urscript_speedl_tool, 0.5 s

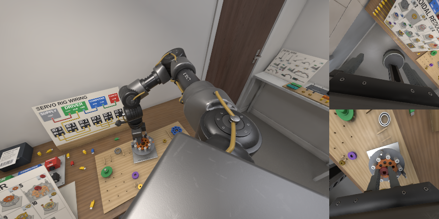R -142 611 432, 0 100 0, -23 0 97, 23. L -588 308 -159, 0 100 0, 50 0 87, 110. Base. Head -60 42. Camera 753, 0 67 74, 100 0 0

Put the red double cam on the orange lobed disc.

speedl(in_tool([-0.022, 0.007, 0.019, 0.00, 0.00, -0.12]), a=5) # right
rq_move(215) # right
speedl(in_tool([0.000, 0.000, 0.000, 0.00, 0.00, 0.00]), a=5) # left
rq_move(0) # left
set_base([0.000, 0.000, 0.000])
set_head([0.00, 0.00])
